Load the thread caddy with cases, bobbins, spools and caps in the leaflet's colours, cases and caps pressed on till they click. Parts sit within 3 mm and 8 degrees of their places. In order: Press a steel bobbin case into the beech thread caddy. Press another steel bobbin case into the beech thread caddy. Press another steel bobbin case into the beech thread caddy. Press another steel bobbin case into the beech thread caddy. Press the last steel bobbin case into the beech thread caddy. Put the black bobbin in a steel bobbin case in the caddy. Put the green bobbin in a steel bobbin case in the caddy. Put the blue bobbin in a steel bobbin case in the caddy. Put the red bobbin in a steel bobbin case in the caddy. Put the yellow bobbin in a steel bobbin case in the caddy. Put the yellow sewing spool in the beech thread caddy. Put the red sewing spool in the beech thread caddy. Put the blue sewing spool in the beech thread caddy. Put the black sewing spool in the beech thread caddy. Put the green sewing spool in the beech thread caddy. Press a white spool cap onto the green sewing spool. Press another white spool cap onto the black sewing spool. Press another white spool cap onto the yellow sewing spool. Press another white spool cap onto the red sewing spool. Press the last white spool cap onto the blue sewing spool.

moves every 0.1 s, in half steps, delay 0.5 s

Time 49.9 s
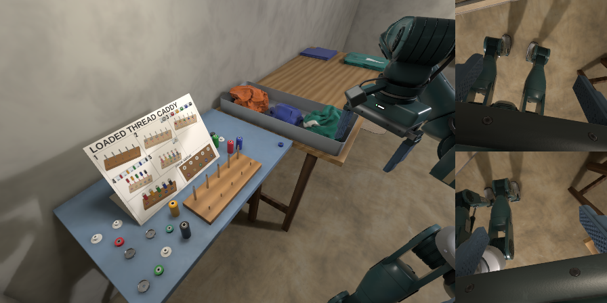C541 R576576343501600500452500588110e615535405 L586598260500600500452500588110e622554195

hold
B499499499
B497495497
B495490494
B492484491
B489480488
B487476486
B485473484
B483470482
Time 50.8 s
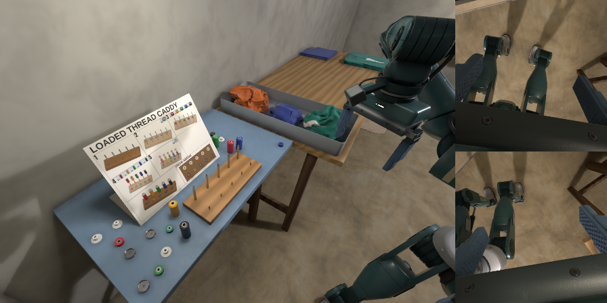C541 R576576345501600501453500588110e616535408 L586598263500600501453499588110e621554198

B481467480
B481465480
B481464479
B480464479
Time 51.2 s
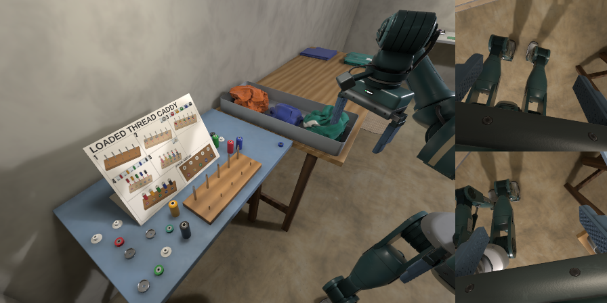C541 R578576359501600500456500590110e620535417 L585598276500600501456499590110e618554207

B480465479
B481466480
B482467480
B483470482
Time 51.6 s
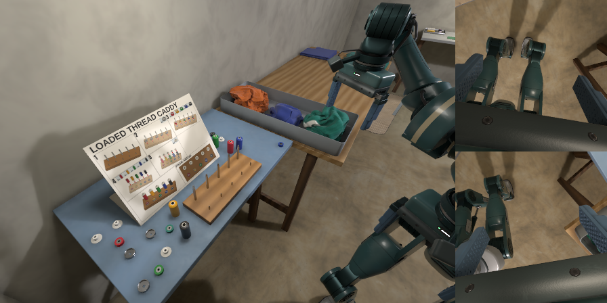C541 R583576381501600500462500592110e628535436 L585598298500600500461500592110e614554227

B485473484
B487477486
B490481489
B493486492
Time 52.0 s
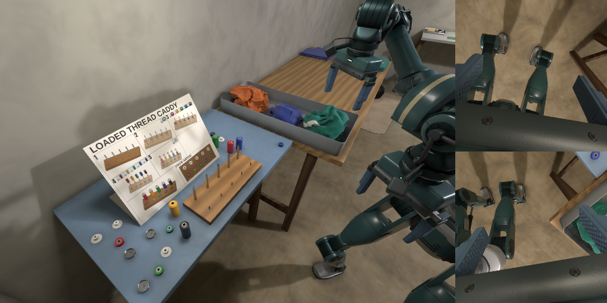C541 R589576404501600500468500595110e637535456 L585598321500600500467500595110e610554248

B495490494
hold
B502500496
B509503489
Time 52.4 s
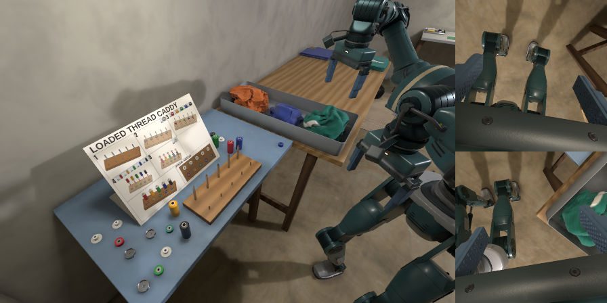C541 R595576421501600500472500596110e646535471 L587598338500600500472500596110e608554265

B518506478
B527509468
B535511458
B542513450
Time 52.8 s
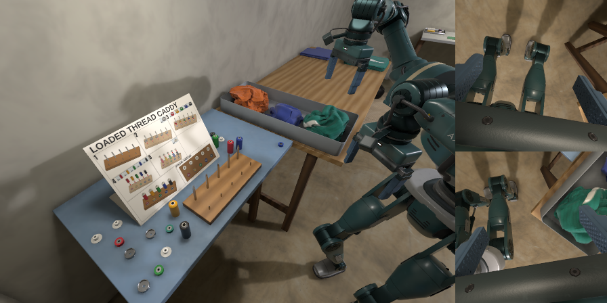C541 R596576426501600500474500597110e649535477 L588598343500600500474500596110e607554271

B549514441
B554515435
B558517430
B562518426
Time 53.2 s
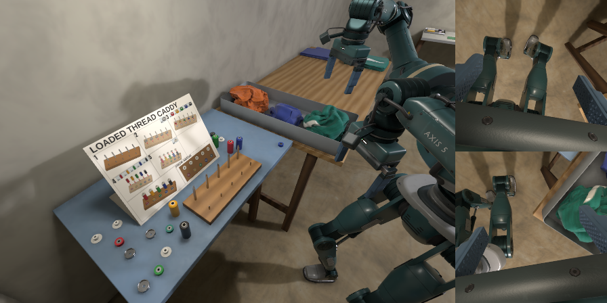C541 R593576426501600500483500599110e651535473 L577598345500600500482500598110e590554272

B565518422
B565518422
B566518421
B564517423
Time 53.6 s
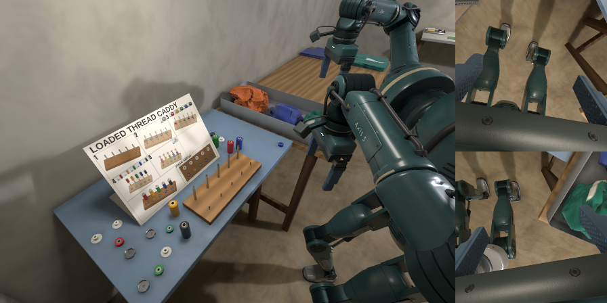C541 R587576429501600500502500600110e652535463 L555598353500600500502500600110e554554278

B562517426
B559517429
B553515435
B548514442
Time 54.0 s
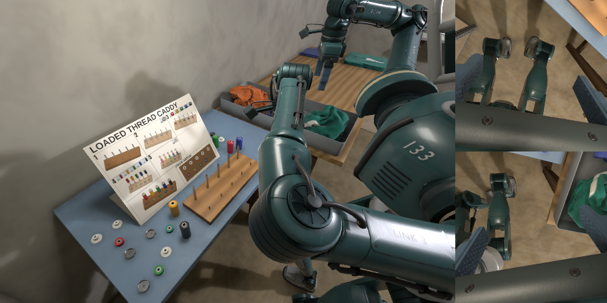C541 R581576433501600500523500597110e653535455 L534598365500600500523500597110e522554290

B542513450
B534511458
B526508467
B518506478
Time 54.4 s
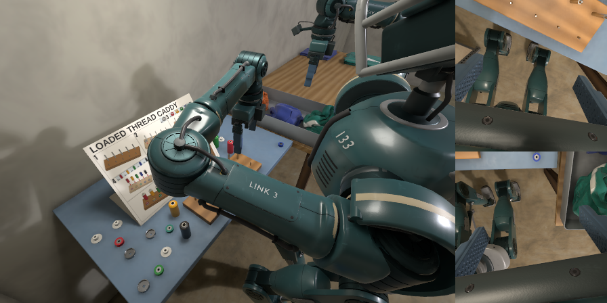C541 R576576439501600500544500590110e650535444 L515598383500600500544500590110e486554313

B509503489
hold
hold
hold
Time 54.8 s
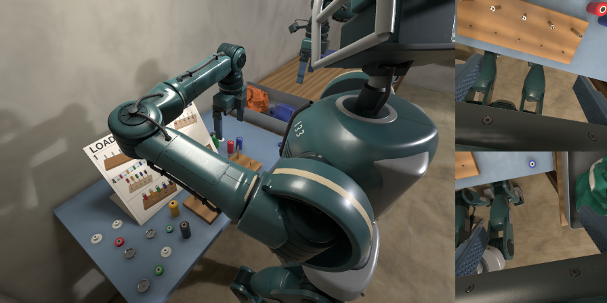C541 R573576444501600499558500582110e647535436 L504598398501600500557500582110e462554337

hold
hold
hold
R500504500498500500500
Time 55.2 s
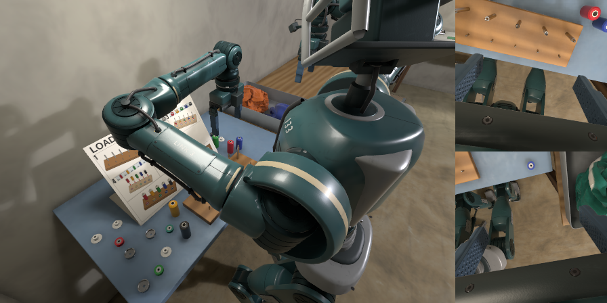C541 R574576445501600499559500581110e647535435 L504598400500600500559500581110e460554340

R496510501496502501500
R492516501494504503500e498500502
R490524499492506503500e498496498
R484530496487508504500e497500504
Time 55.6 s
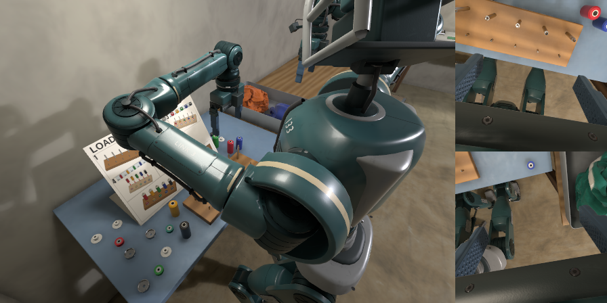C541 R574576445501600499559500581110e647535435 L504598400500600500559500581110e460554340

R475532492482512512500e499506506
R464532485477520517500e503510506
R453524477473528522500e503516508
R442514470466536528500e505522511
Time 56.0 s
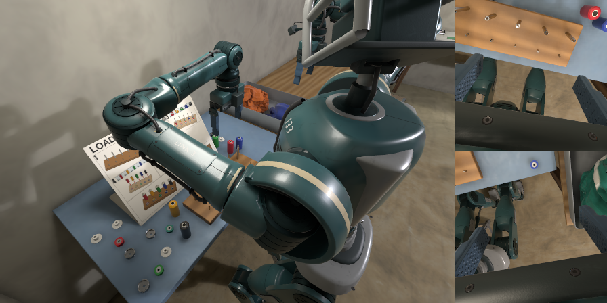C541 R572579445499600496561504579110e646535436 L504598400500600500559500581110e460554340

R432500466459542531500
R422484463451548532500
R416470464443552531500
R413454472435556529500
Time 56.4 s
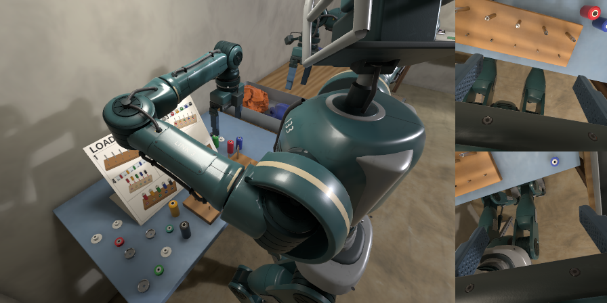C541 R566586442488598482569521569110e646536437 L504598400500600500559500581110e460554340

R414442480427560528500e504540517
R416434492418560523500e501546522
R422428507408560520500e495544522
R428428526401558515500e495542522
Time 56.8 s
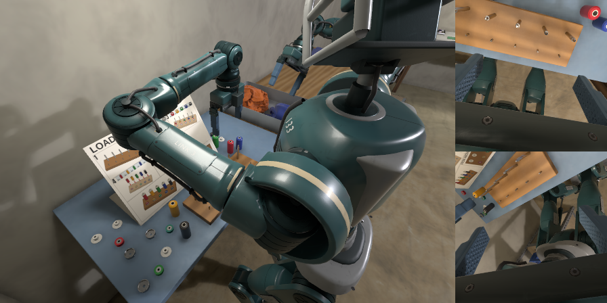C541 R550585435458582461578554531110e647542440 L504598400500600500559500581110e460554340

R434432541394556510500e491542523
R440444556390554505500e485540524
R446462569385550502500e485538524
R455482579381548500500e481538524
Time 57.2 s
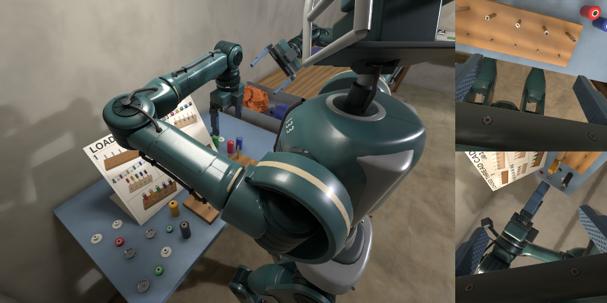C541 R530570432422539452561563452110e647552445 L504598400500600500559500581110e460554340

R460506583378546495500e476542525
R464532582376544491500e474536525
R470558575378544489500e470532526
R475578561381544486500e468532526
